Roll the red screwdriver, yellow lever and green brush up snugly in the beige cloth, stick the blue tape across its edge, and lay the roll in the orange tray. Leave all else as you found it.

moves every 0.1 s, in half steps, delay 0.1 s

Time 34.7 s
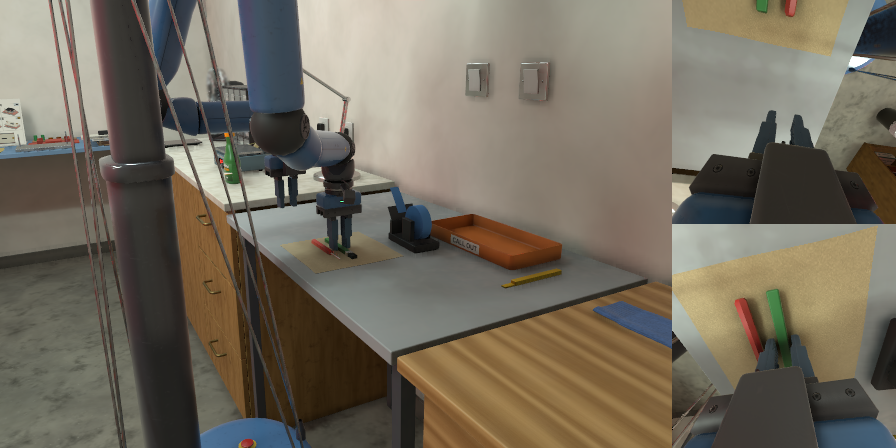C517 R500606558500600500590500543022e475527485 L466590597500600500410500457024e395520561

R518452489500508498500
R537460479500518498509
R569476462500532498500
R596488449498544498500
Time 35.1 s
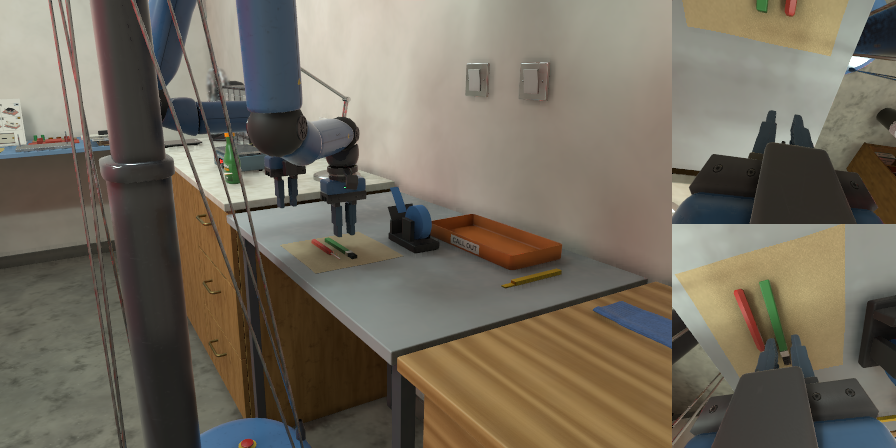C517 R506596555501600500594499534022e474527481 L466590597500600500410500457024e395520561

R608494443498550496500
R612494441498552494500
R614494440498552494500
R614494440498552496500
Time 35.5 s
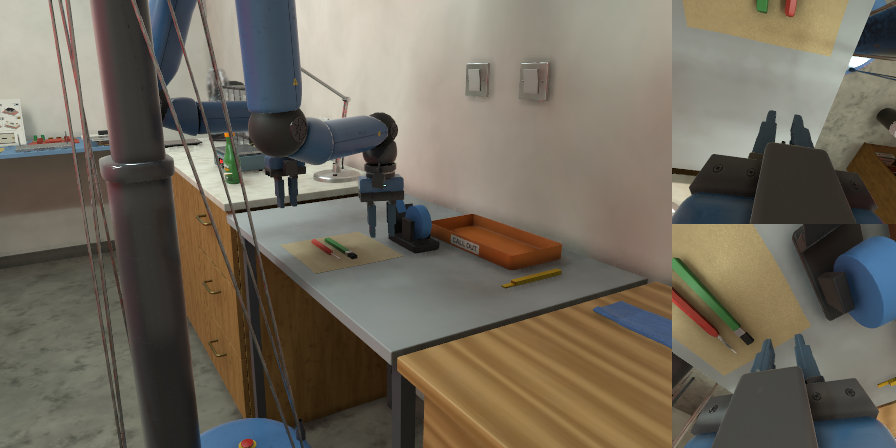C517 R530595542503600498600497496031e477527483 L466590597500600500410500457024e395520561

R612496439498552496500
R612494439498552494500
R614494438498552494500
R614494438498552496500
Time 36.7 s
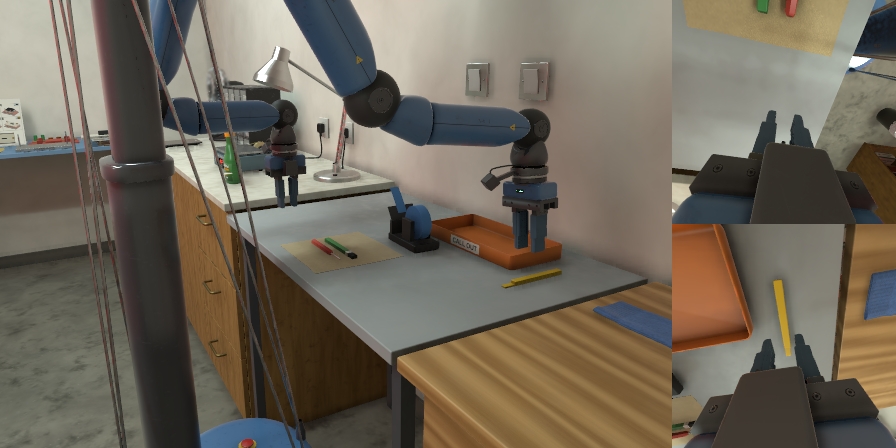C517 R595591505505600491545490411031e517515491 L466590597500600500410500457024e395520561

hold
hold
hold
hold
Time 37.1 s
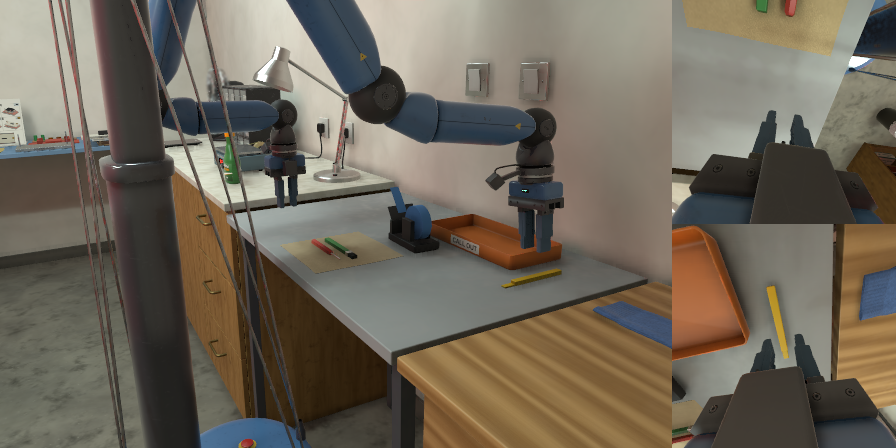C517 R595591505505599491544490411031e517515491 L466590597500600500410500457024e395520561

R500520502
R498542502
R498550502
R500548502
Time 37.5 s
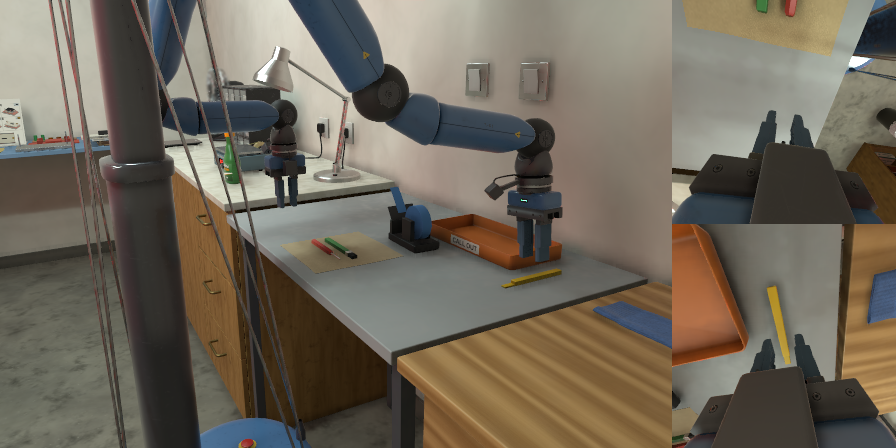C517 R595599505505599491544490411031e520513492 L466590597500600500410500457024e395520561

R500542502
R500532500
R498518500
hold
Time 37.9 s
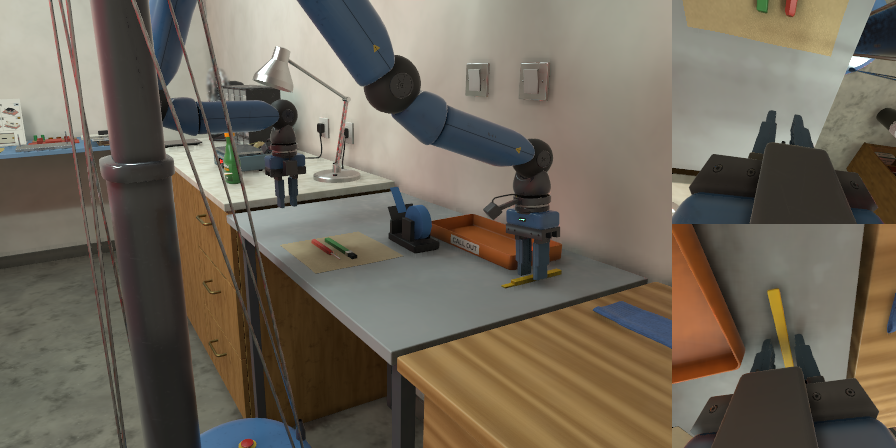C517 R595606506505599491544490411031e524511493 L466590597500600500410500457024e395520561

hold
R500498500500500500485
R500500500
hold
hold
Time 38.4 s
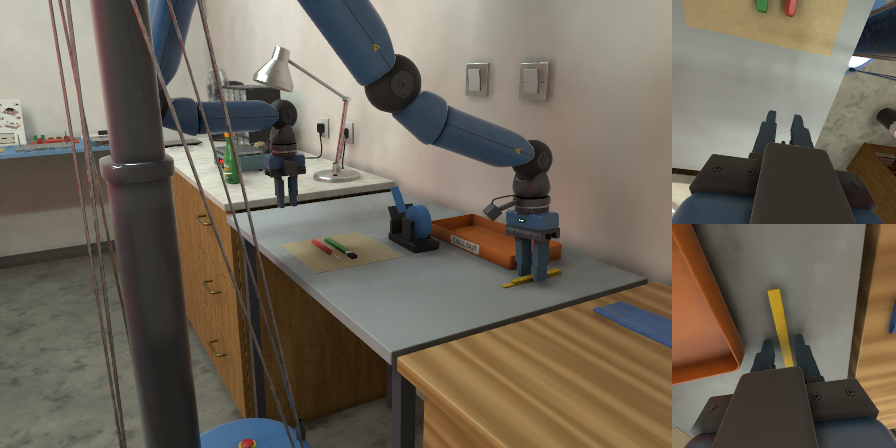C517 R595606506505599491544490411031e524510493 L466590597500600500410500457024e395520561

R500500500
hold
hold
R500500500500500500484
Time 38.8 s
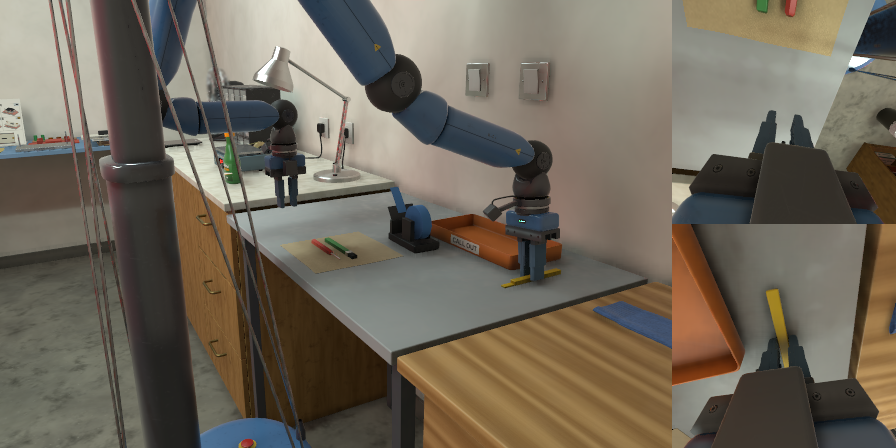C517 R595607506505599491544490411016e524510493 L466590597500600500410500457024e395520561

hold
hold
hold
R500478500
R496458500
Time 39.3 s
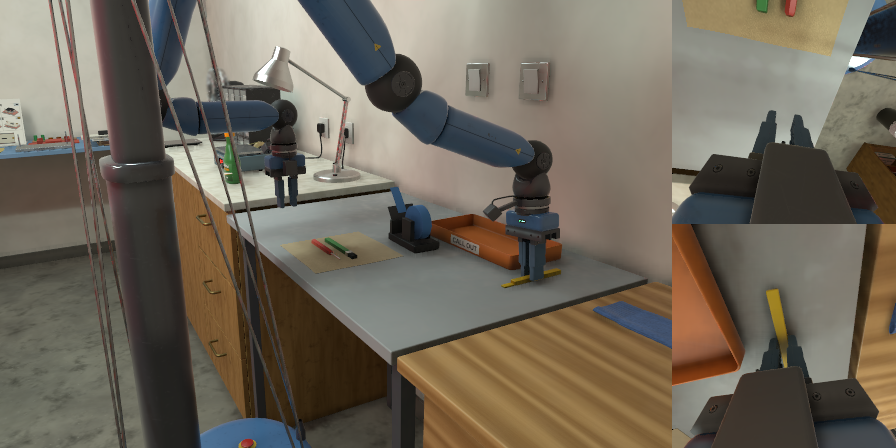C517 R595606506505599491544490411013e523511493 L466590597500600500410500457024e395520561

R476452505500492500500
R450454512500480502500
R419462519500466502500
R393468523500456504500
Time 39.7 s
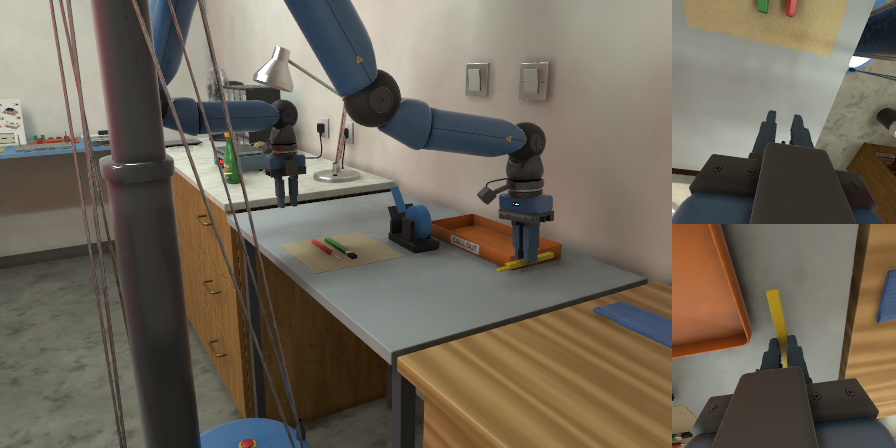C517 R590597507505599491551490414013e513517491 L466590597500600500410500457024e395520561

R381468528500452504500
R381468530502452504500
R381474532502452506500
R381478538500450506500
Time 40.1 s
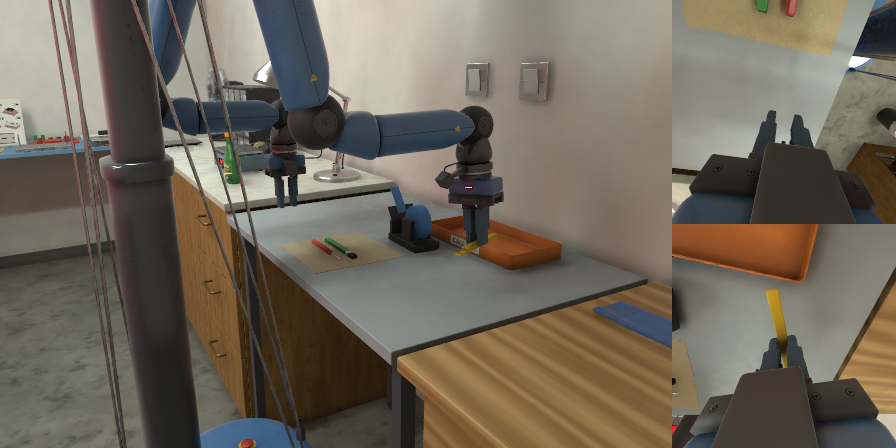C517 R562589514506600494580492440013e483526484 L466590597500600500410500457024e395520561

R385486546500448506500
R388496555502448506500
R390506565502448506500
R396512573502448504500
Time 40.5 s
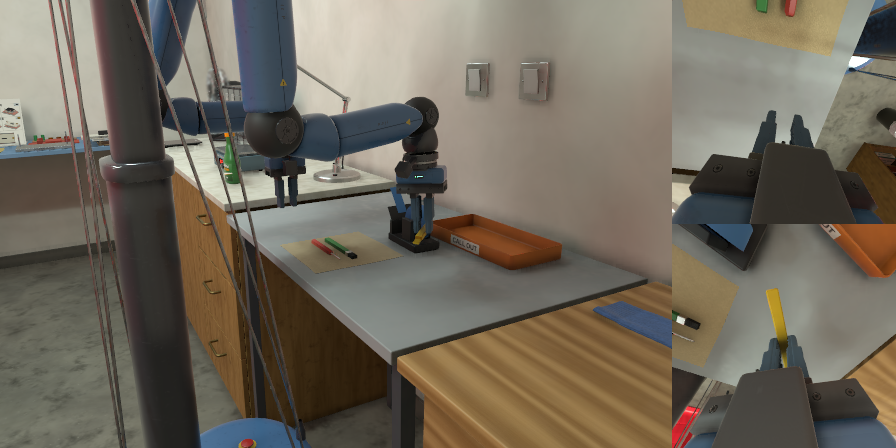C517 R540586523505600496595494471013e472527479 L466590597500600500410500457024e395520561

R402520579502448504500
R407526583502450506500
R409530585502450506500
R413530583502452506500
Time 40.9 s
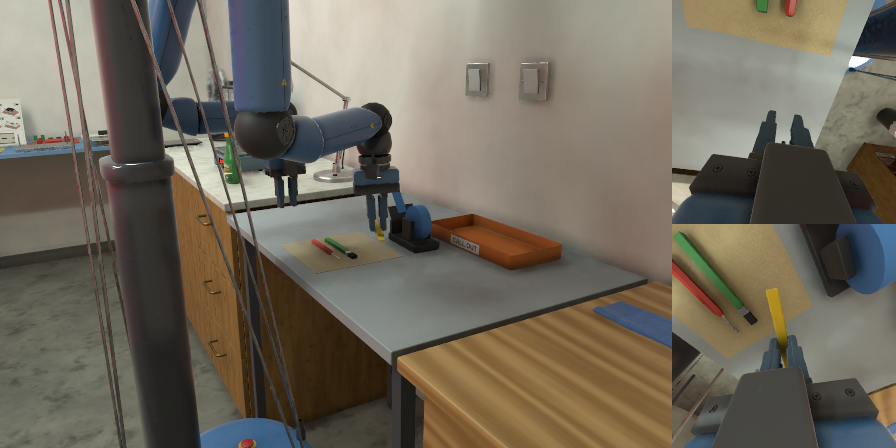C517 R516591542503600498599497514013e472527477 L466590597500600500410500457024e395520561

R424526574502460506500
R440522558502468504500
R463528535502480502500
R483536517502490502500
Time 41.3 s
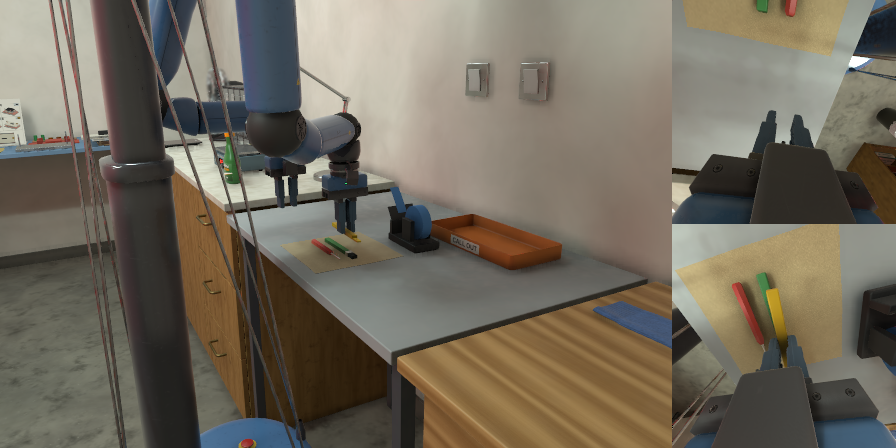C517 R501597557501600499591500541013e475527483 L466590597500600500410500457024e395520561

R492534506
R498526500502498500510
R500514500500500500508
hold
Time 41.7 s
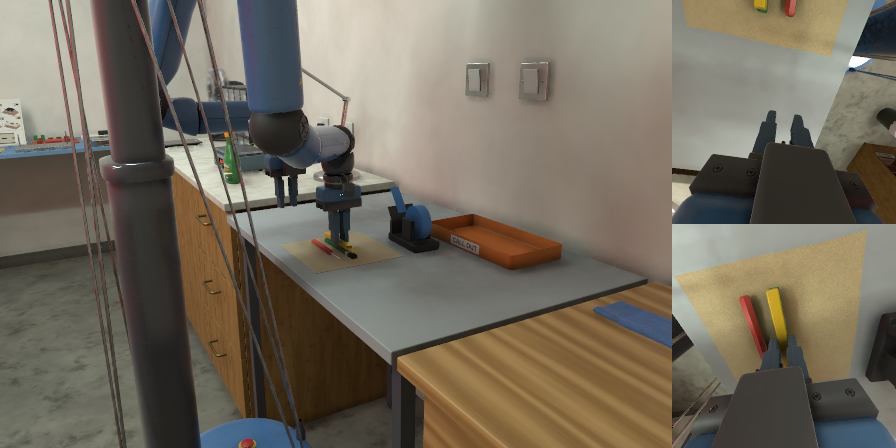C517 R500603558500600500590500543013e475527484 L466590597500600500410500457024e395520561

hold
R500500500
hold
hold
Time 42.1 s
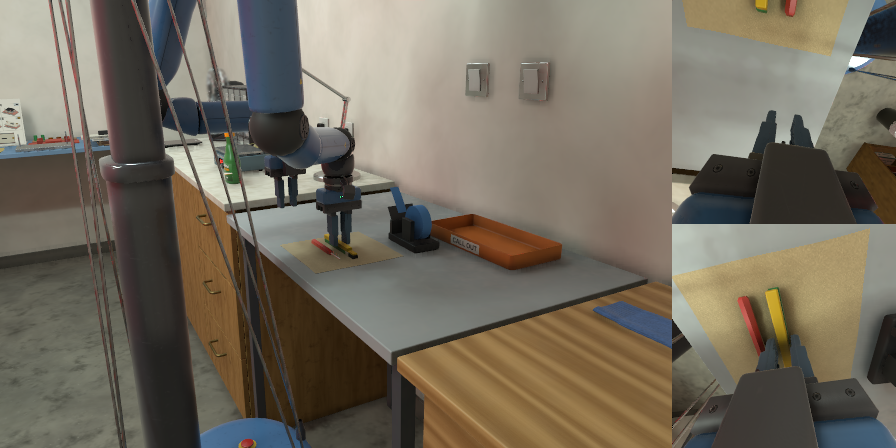C517 R500604558500600500590500543021e475527484 L466590597500600500410500457024e395520561

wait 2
R500478500 L501506480
R498458498 L505516454
R490460484 L506526428
R481472467500500500503 L505532410
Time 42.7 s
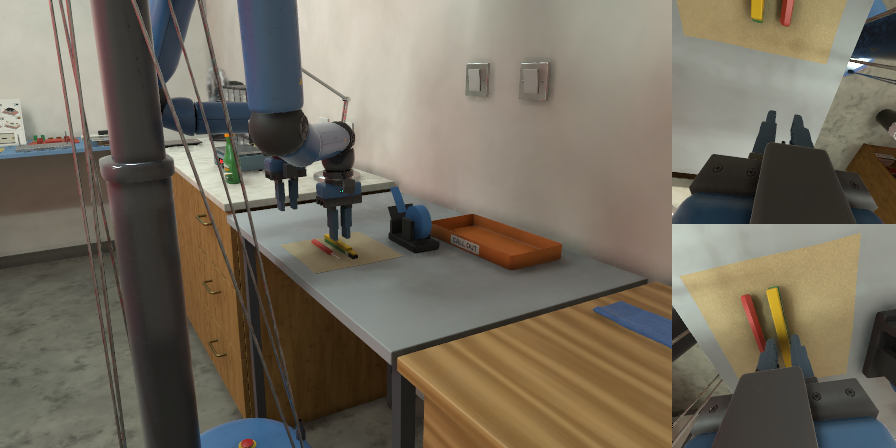C517 R500599558500600500590500543021e475527483 L466592592500600500410500457024e393519564

R468496439 L505534402
R453518413 L507534404
R449528406 L508528424
R453528411 L506520450
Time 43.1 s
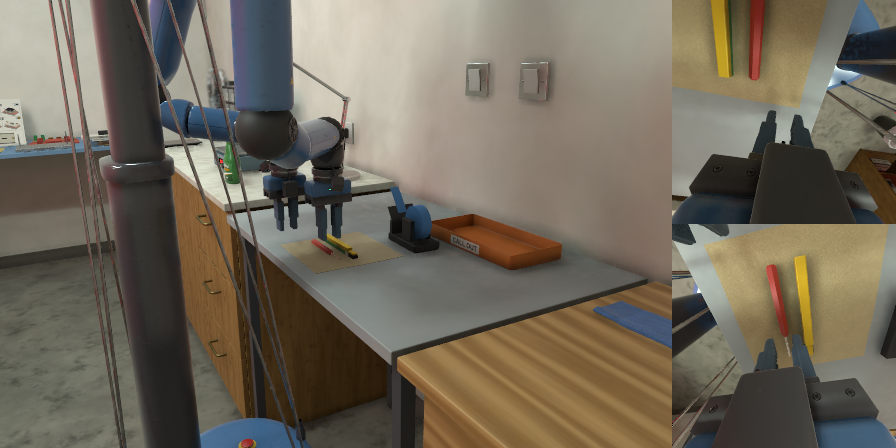C517 R491598542500600500590500543024e470525464 L468600570500600501410500457024e393520584

R466528435 L505518470
R481530463 L502520484
R491528482 L500522494
R496526496 L500524500
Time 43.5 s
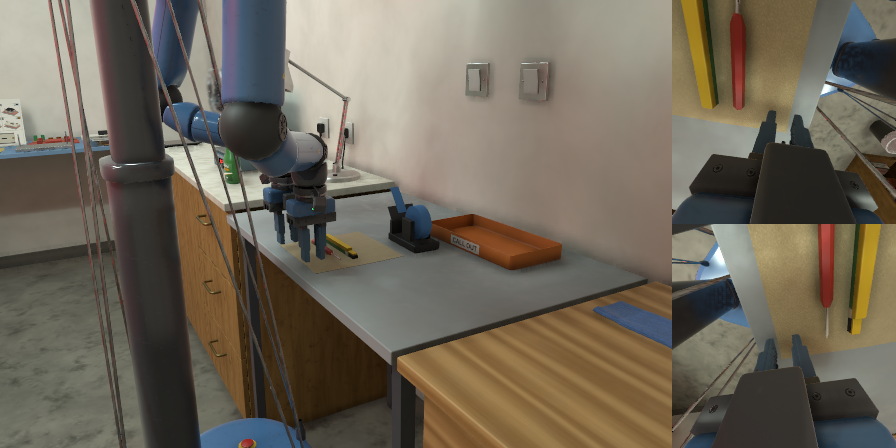C517 R484605530500600500590500543024e469523455 L468605564500600501410500457024e396521586

R498516500 L500516500
R500504500
L500502500
hold
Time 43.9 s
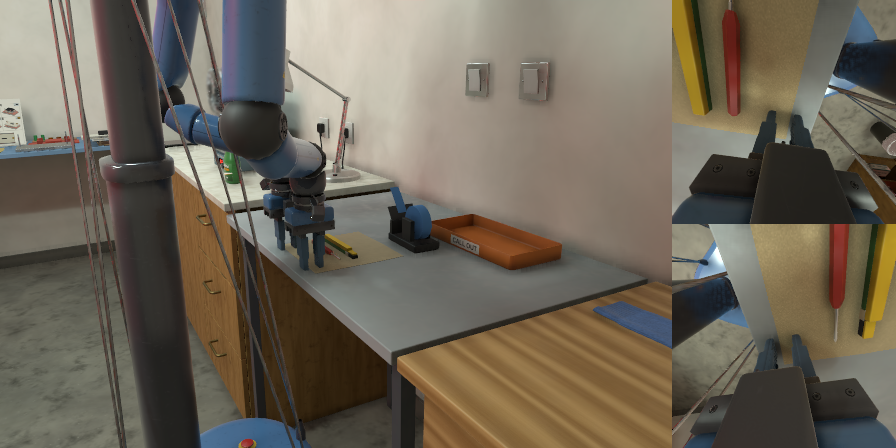C517 R484607530500600500590500543024e469523456 L468607564500600500410500457024e396521586

R500502500500500500491 L500502500500500500491
R502502500
R504502500500500500484 L502502502500500500485
R504502502 L504502502
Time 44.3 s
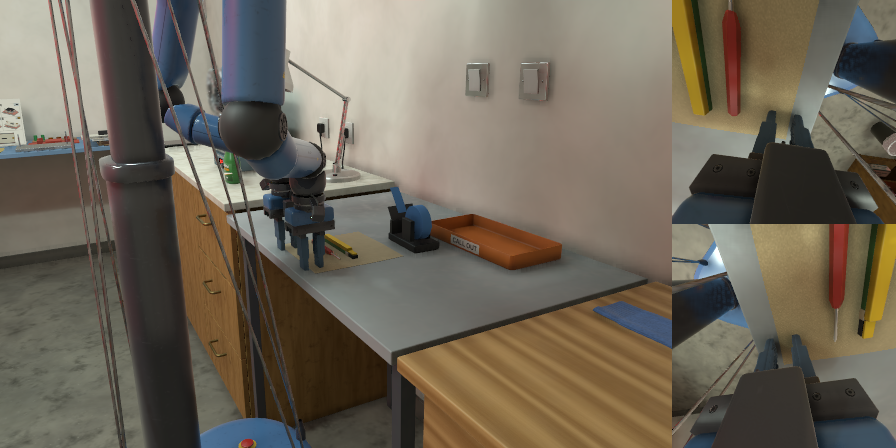C517 R484607530501600500590499543010e469523456 L468607564501600500410501457023e396521586

R504502502498500502495 L506504504500500500490
R506502502 L504504504500500502495
R506504502500500500500 L504502504
R506504504 L504502504
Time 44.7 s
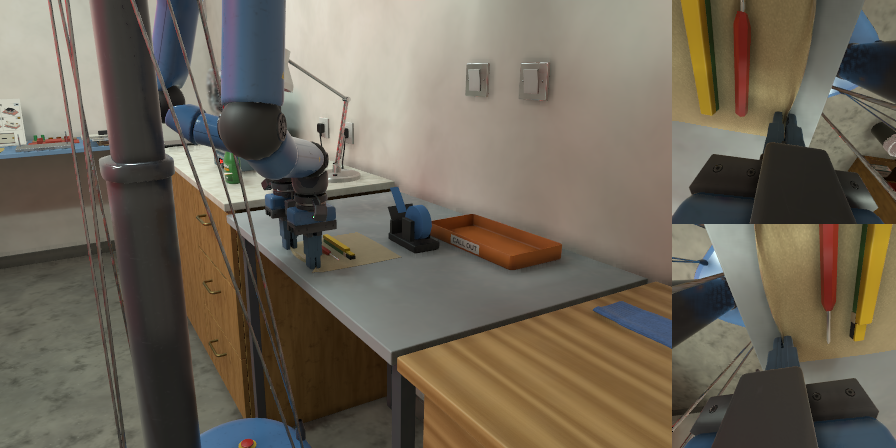C517 R485607530500600500590500543002e468523457 L470607564500600500410501456007e397522585

R506502504 L504504504
R506502502 L504504504
R506502502 L504502504
R500500500 L498500500
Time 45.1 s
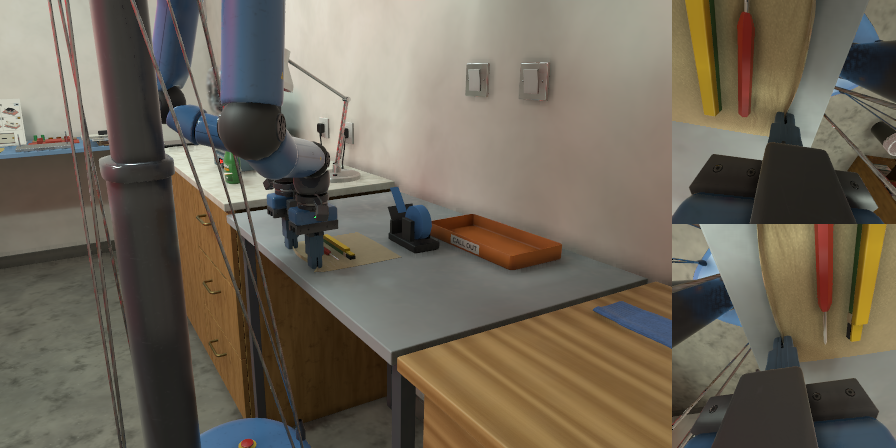C517 R486607531500600500590500543002e468524457 L470607565500600500410500456002e398522584

R492498496 L490498496
R492490496 L490490496
R496478498 L494480498
R506464502 L506464502
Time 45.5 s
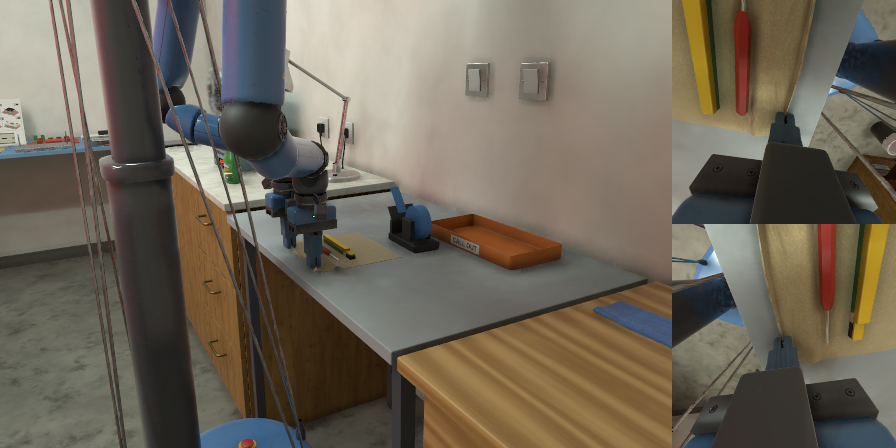C517 R485606530500600500590500543002e468523456 L469606564500600500410500456002e397521585

R518452507498500502500 L518450507498500502500
R530452515496500508500 L530450515496500508500
R539458519492500514500 L539460519494500514500
R545468523490500516500 L545468523493500518500
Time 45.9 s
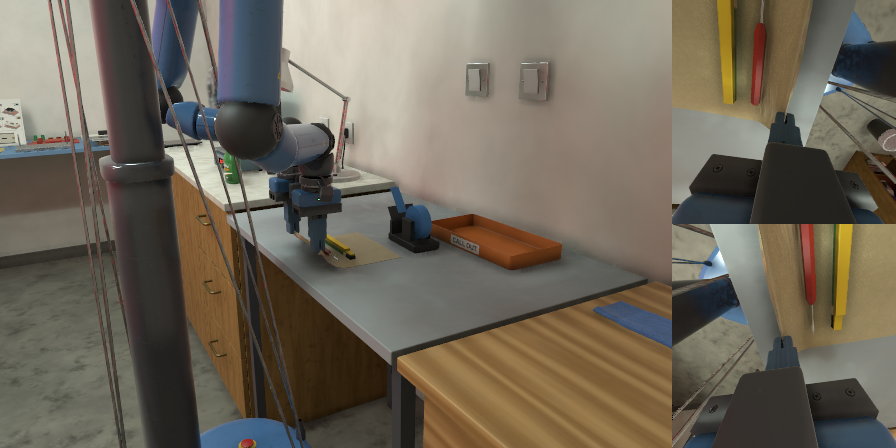C517 R489597532497600499590503543002e467524458 L473597566498600499410498456002e397522583

R549478525491500518500 L549476525491500520500
R551486524491500518500 L551486526491500520500
R553494524491500518500 L551496524491500518500
R551506524491500518500 L551506524493500518500
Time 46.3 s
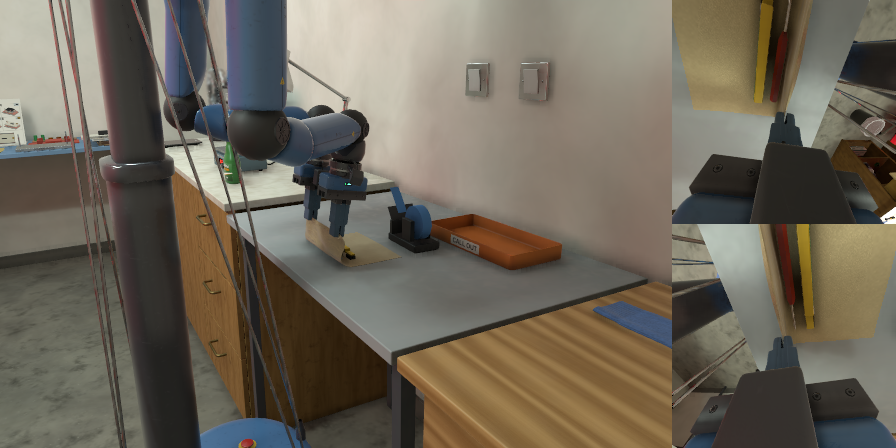C517 R501591538482598492588520542002e472527477 L485591572482598491412480457002e418526576

R549518525489500518500 L549516525493500518500
R543528521489500518500 L543528523491500518500
R537536519491500518500 L537538519491500520500
R524540511494500514500 L524540511494500514500
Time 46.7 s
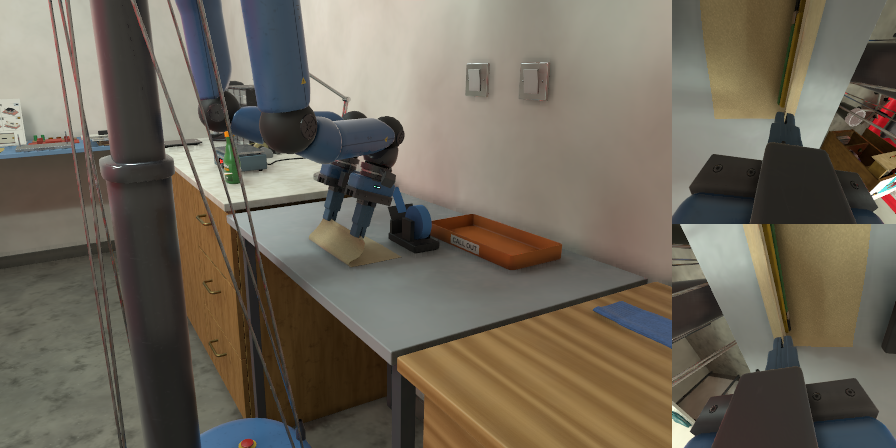C517 R511596543467593484584537540002e484525492 L495596577467593484416464459002e439526578

R510538504496500506500 L510538504498500506500
R496530498498500502500 L496530498498500502500
R486520494 L488520494
R488510494 L488510494
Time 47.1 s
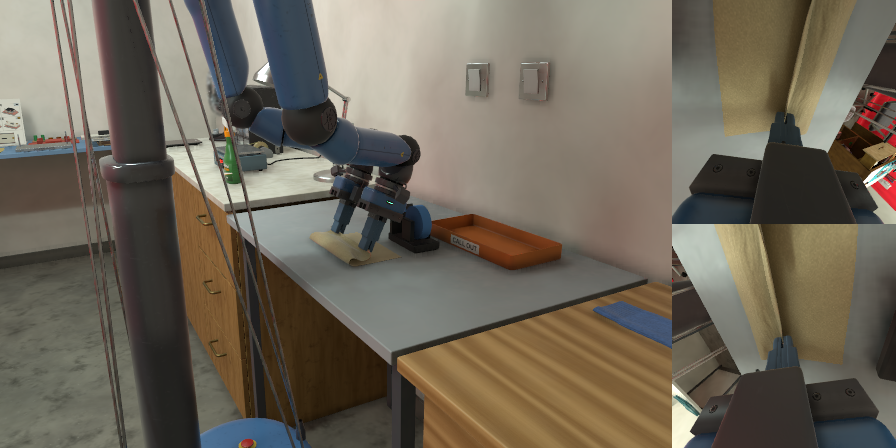C517 R513604544462590481582543539002e487524496 L497604578462591481418458460002e444525579

hold
L500500500
R502502500
hold
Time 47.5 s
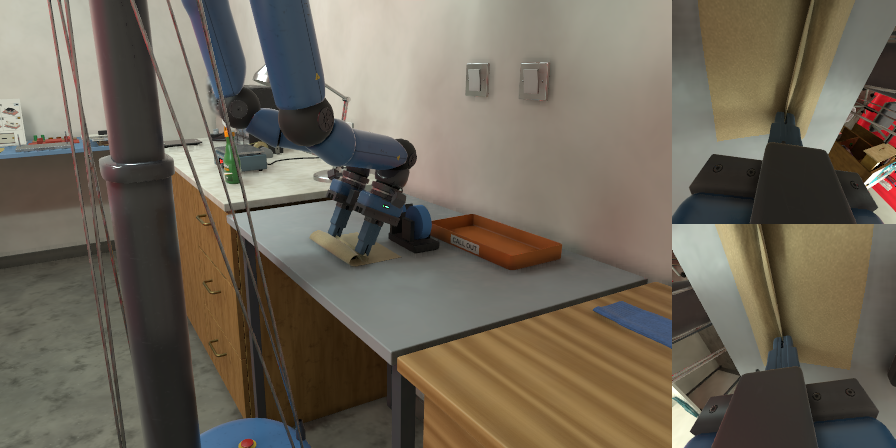C517 R512605543462591482582542539002e486524496 L496605577463591482418458460002e443525579

hold
hold
hold
hold
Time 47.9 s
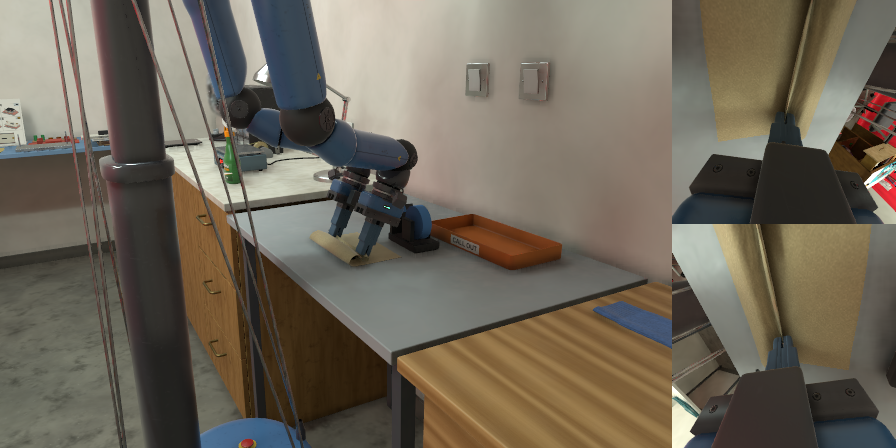C517 R512605543462591482582542539002e487524496 L496605577462591482418458460002e443525579

hold
hold
hold
hold
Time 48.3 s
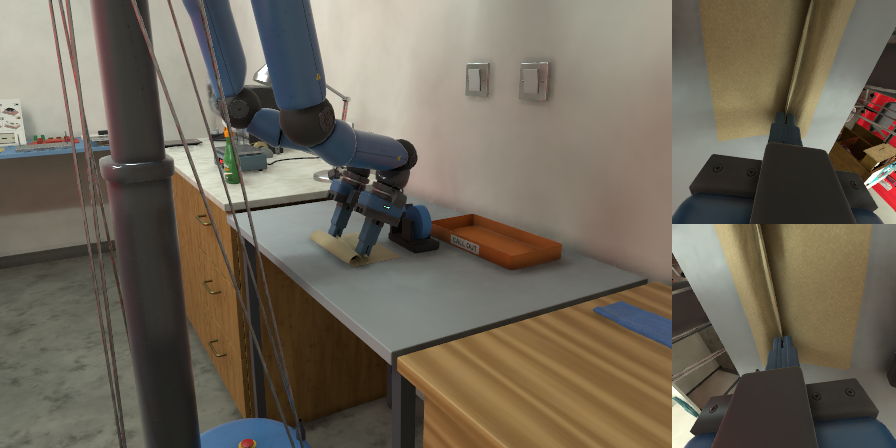C517 R512605543462591482582542539002e487524496 L496605577462591482418458460002e443525579

hold
hold
hold
hold
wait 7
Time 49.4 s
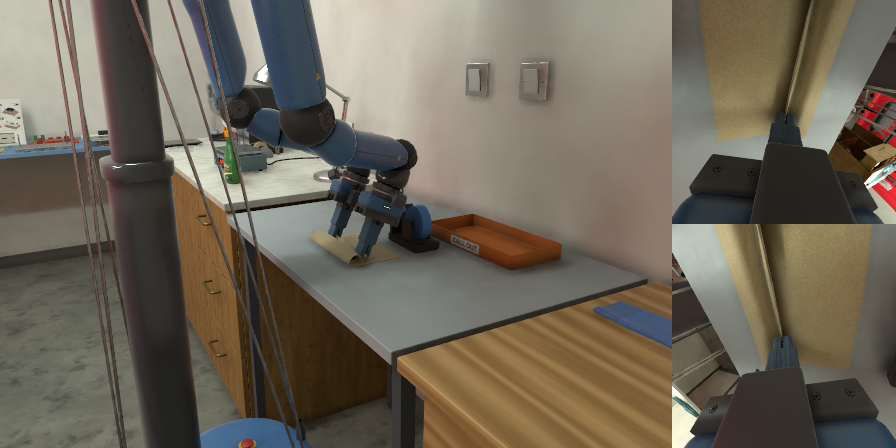C517 R512605543462591482582542539002e487524496 L496605577462591482418458460002e443525579

hold
hold
hold
hold
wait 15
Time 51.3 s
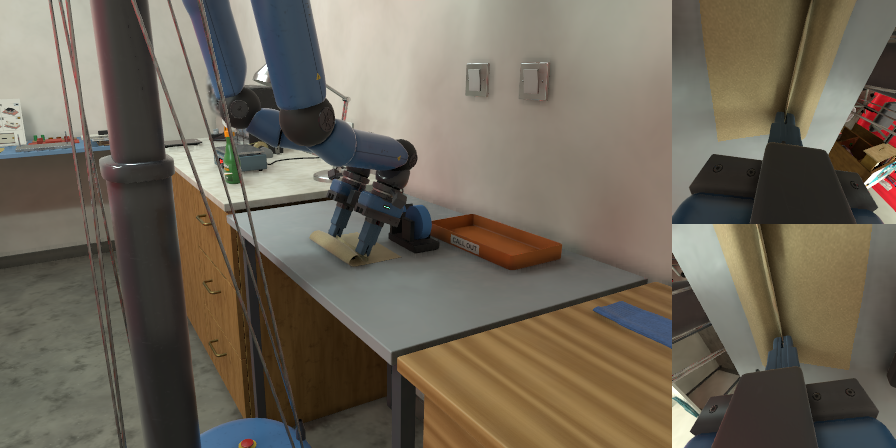C517 R512605543462591482582542539002e487524496 L496605577463591482418458460002e443525579

hold
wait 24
R506498504500500500515 L506498504500502500515
R512496508 L514498508
R512496506 L512496508
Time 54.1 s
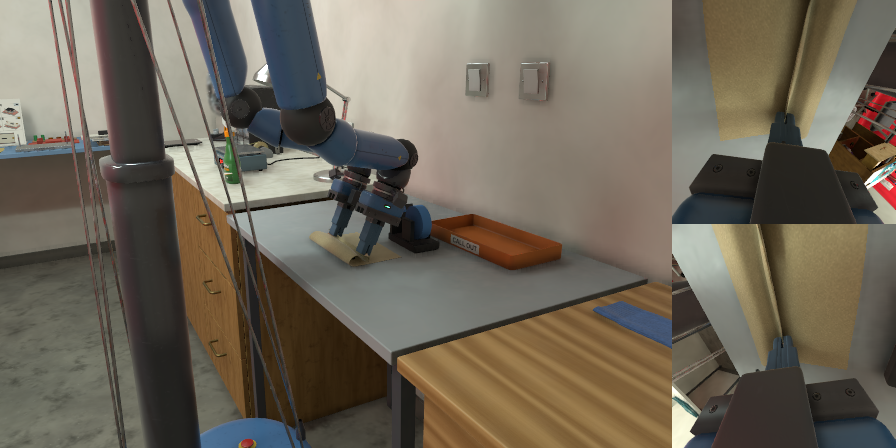C517 R513605544462591482582542539002e488524497 L497604578463591482418458461002e445525579

R508496504 L508496504
R506494504 L508494504
R506490504502500498500 L506492504502500498500
R510482504506500490500 L508482504506500492500
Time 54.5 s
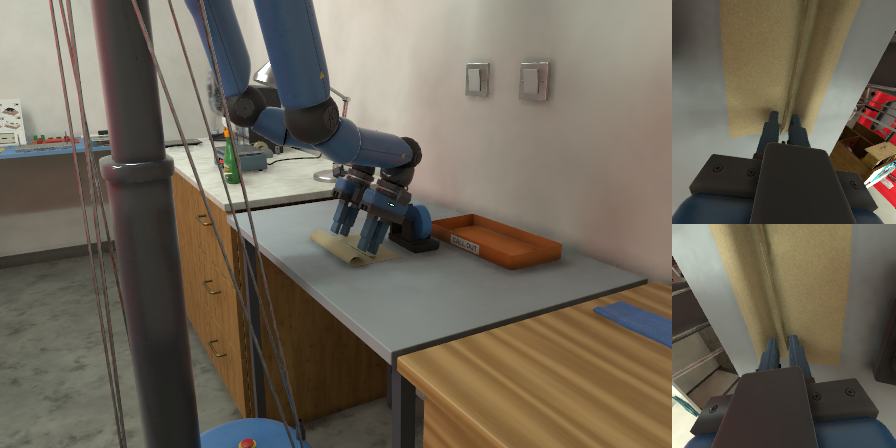C517 R515603545462591482582542539017e488524497 L499603579463591482418459461017e446524579

R516474508509500482500 L514474506509500482500
R530476515513500470500 L530476515515500470500
R547484523519500459506 L547484523519500459506
R553504526519500461500 L555504526519500459500
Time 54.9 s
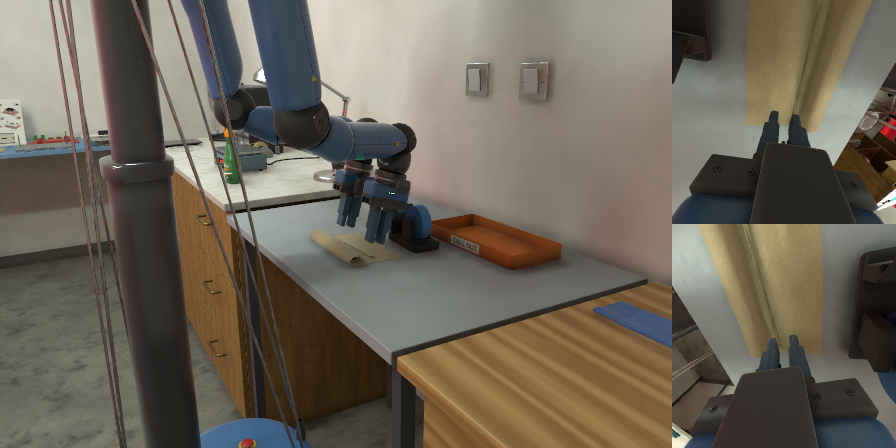C517 R520599547480597490588523542017e484525493 L504599581480597491412478458017e440526578

R551524524517500467500 L551524524517500465500
R533532517511500480500 L533532517509500480500
R512534506504500492500 L512534506
R502528500 L502528500
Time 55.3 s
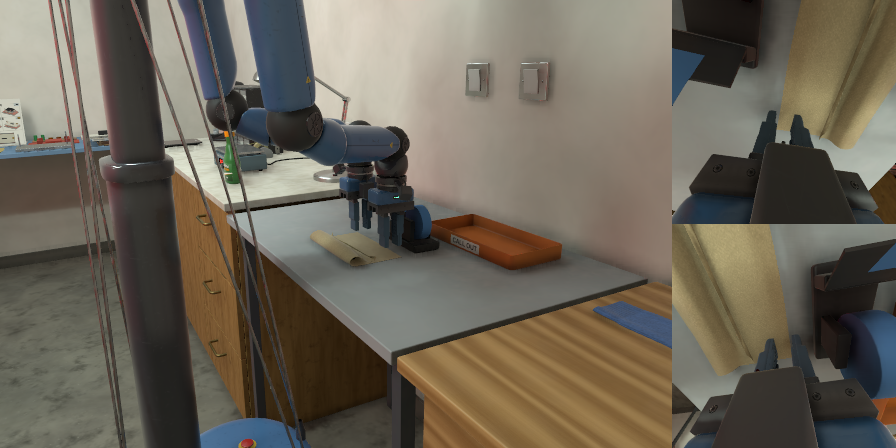C517 R529605551500600500590500543023e482526490 L513605586500600500410500457023e436526578

R500520500500500500492 L498518500500500500492
R498510500 L498508500
R496502498500500500485 L496502498500500500485
R494502496 L496502498
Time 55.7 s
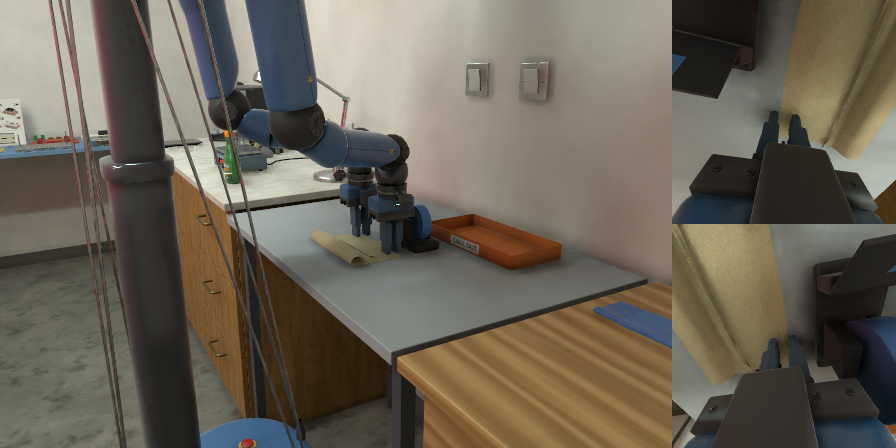C517 R529607551500600500590500543007e482526491 L513607585500600500410500457006e437526578

R496502496500500500495 L496502498500500500495
R494502496 L494502496
R494502496 L494502496
R494502496 L492502496
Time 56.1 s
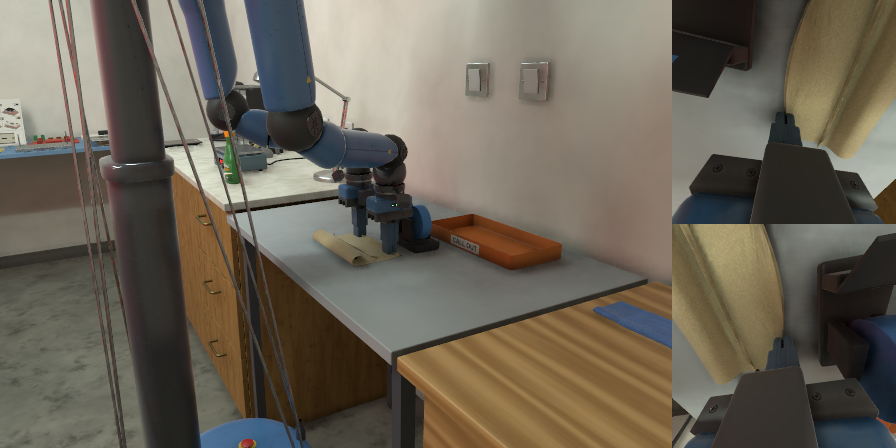C517 R528607551500600500590500543002e481526490 L512607585500600500410500457002e435526578

R494502496
R494502496 L494502498
R494502496 L494502498
hold
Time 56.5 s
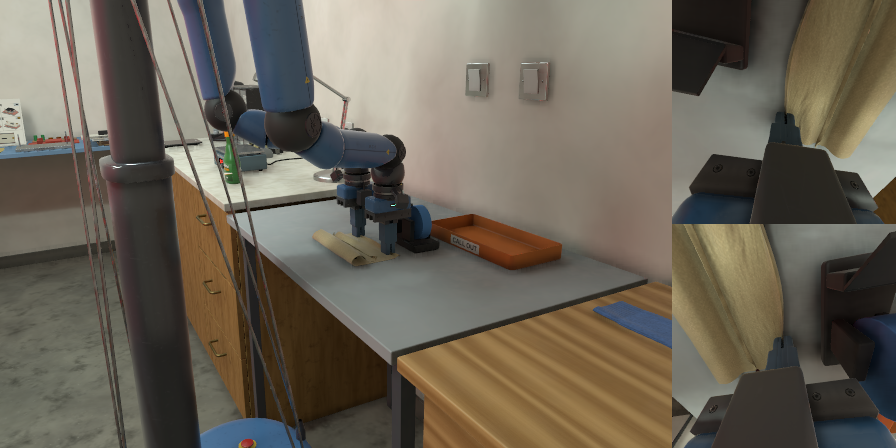C517 R527607550500600500590500543002e481526489 L511607584501600500410501457002e434526577

hold
hold
R494484498 L496482498
R490464496 L492462496
R484450492 L486450492
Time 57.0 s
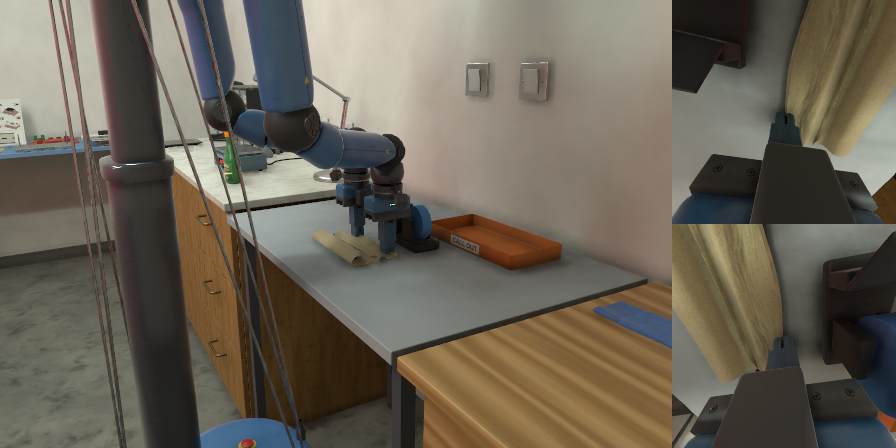C517 R526605550500600500590500543002e479526488 L511604584500600500410500457002e432526577

R476446487 L476446487
R467448483 L465450483
R459456479 L457458481
R453468477500500498500 L453468477500500500500
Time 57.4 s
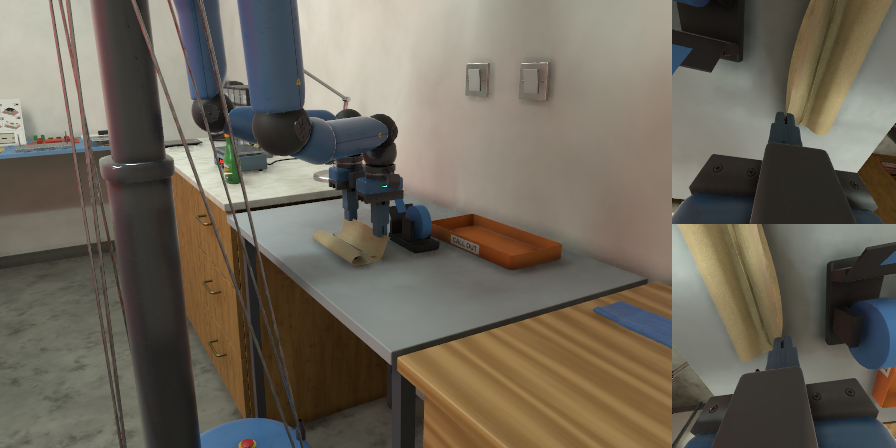C517 R520593547500600500590500543002e474527481 L504593581501600500410501457002e423527577

R449478476502500496500 L449478476502500496500
R447490476504500494500 L447490474504500492500
R447502476506500490500 L447502474506500488500
R451516475508500484500 L451516477508500484500
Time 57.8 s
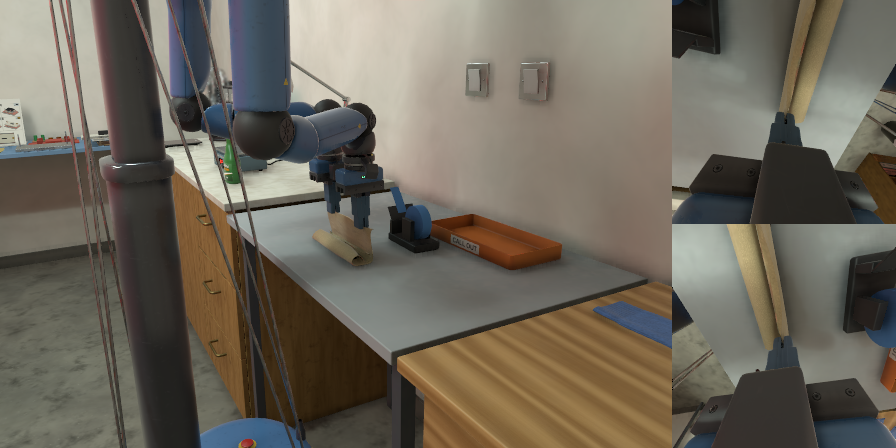C517 R509590542505600502590495543002e468526468 L493589576505600503410506457002e408525578

R455528479509500482500 L457530479507500482500
R465542483509500482500 L465540483507500482500
R476548487510500484500 L474548489508500484500
R482542493508500488500 L482544493506500488500
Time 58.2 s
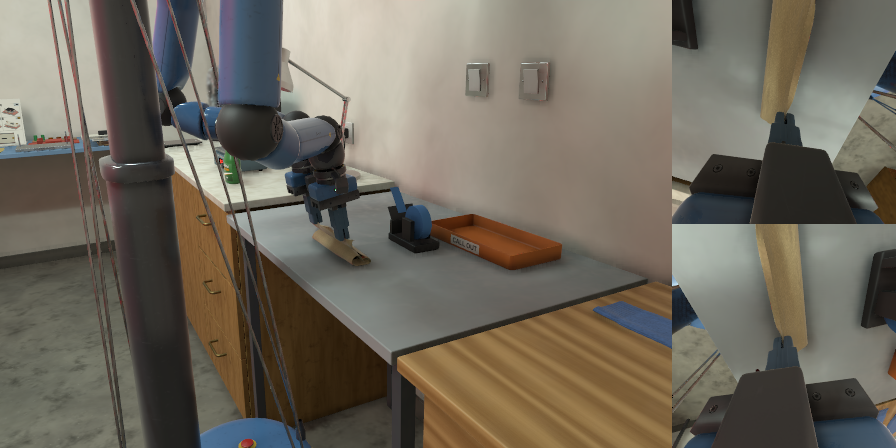C517 R500597537519598508588480542002e467523457 L484597572518598509412520458002e396521583

R486534494504500494500 L488534494504500492500
R490530494502500498500 L492528494502500496500
R494524496 L494524496
R498512498 L496512498
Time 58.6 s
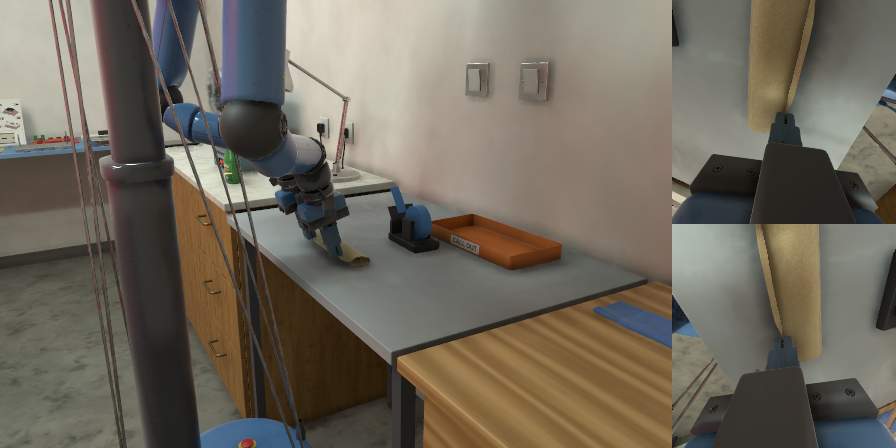C517 R497605536523597511587474541002e469523455 L481604570523597511413526459002e396521586

hold
R500500500 L500500500
hold
hold
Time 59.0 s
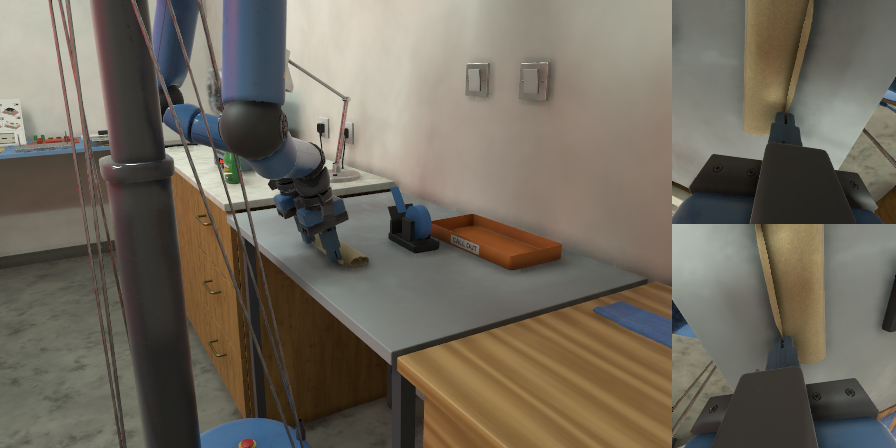C517 R497605536523597511587474541002e469523455 L481605570523597511413526459002e396521586

hold
R498498498500500498515 L498498500500500500515
R496498498 L496498498
R494498498 L496498496
R494496498 L494496498
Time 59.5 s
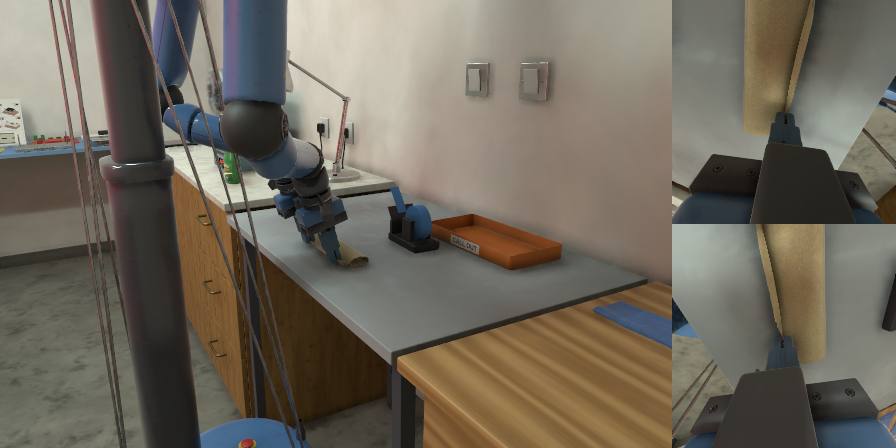C517 R496605536524596511587474541002e469523455 L481605570523597511413526459005e395521587

R496494498 L494494498
R496490496500500502500 L496490498
R498478494496500508500 L496480502498500506500
R506470492492500512515 L496470508494500512515
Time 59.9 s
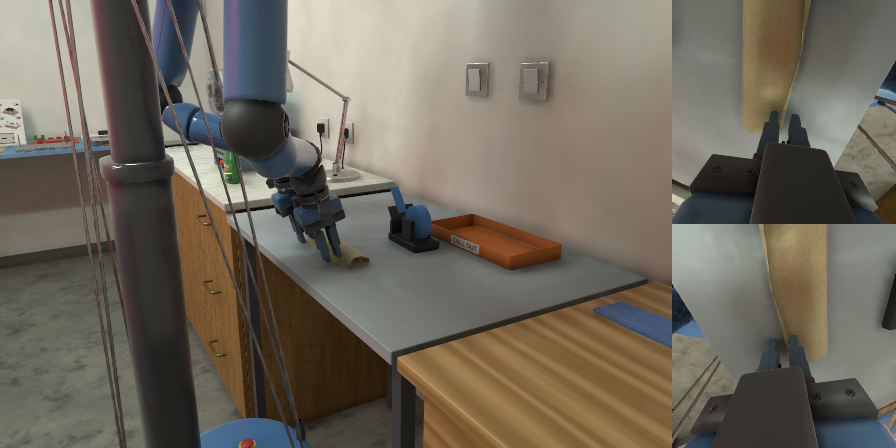C517 R495603535522597511588475541017e469523454 L479603570523597511413525459017e394520587

R520470491491500518500 L503470520491500520500
R534476489489500524500 L511474534489500524500
R536482489489500524500 L515482536489500522500
R532488493491500518500 L515488530491500518500
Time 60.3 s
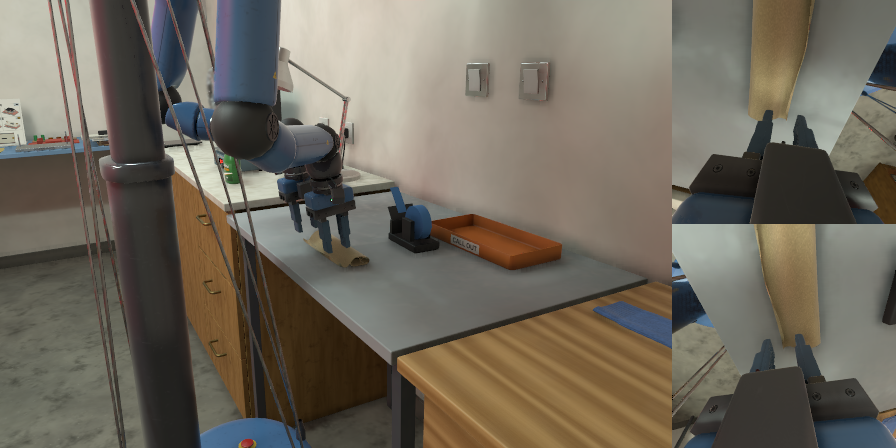C517 R499598533509599505590490542032e465523458 L480598574510599505410511457032e397522580

R520494497494500510500 L509494518494500512500
R506498498
hold
R498500498
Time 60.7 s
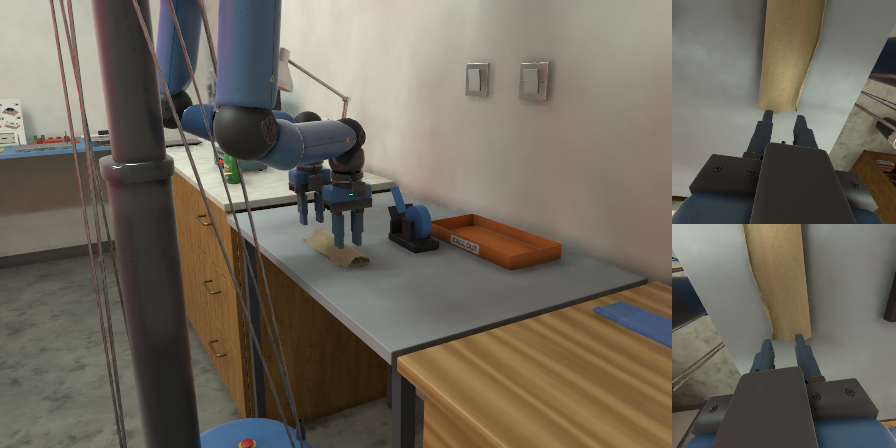C517 R504596532500600500590500543032e464525464 L482596578500600500410500457032e403524576

L500500500
hold
hold
hold
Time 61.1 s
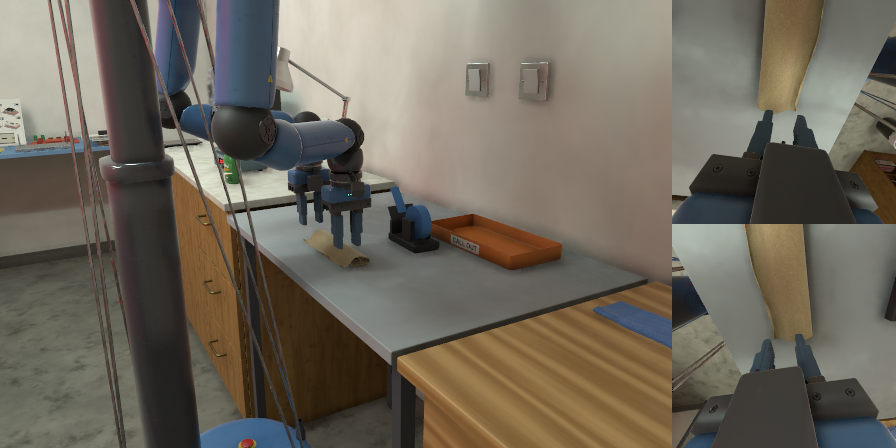C517 R504596532500600500590500543032e464525464 L482596578500600500410500457032e403524576

hold
R500500500 L502500500
hold
hold
